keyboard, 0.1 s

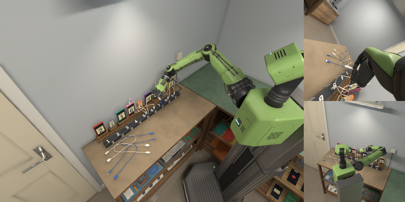R 12 815 833, -47 87 -15, -27 -30 -91, 0, tips 17 38 107, 20 51 108, 6 45 63, -10 43 56. Base. Camera 1041, -2 72 70, 100 3 0

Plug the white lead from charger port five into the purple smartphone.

> a10 r3 w14 i3 j6
